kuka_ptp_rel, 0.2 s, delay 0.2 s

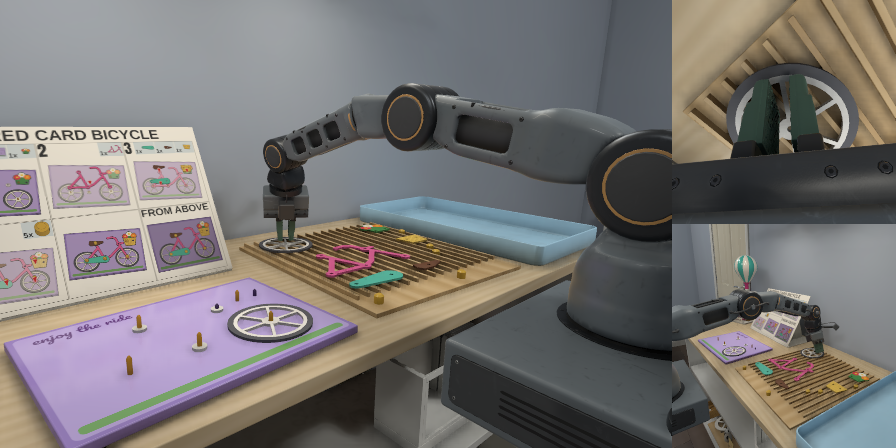R joints -3 72 37 -12 58 41, 744 4 39, 24 -16 -96, -54 -84 0, 13. Torso joints 465. Base. Camera -81 584 291, 73 -65 -23, -66 -75 2

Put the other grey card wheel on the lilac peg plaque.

PTP_REL {A1 -0.05, A2 0.08, A3 -0.05, A4 -0.02, A5 -0.02, A6 0.07}
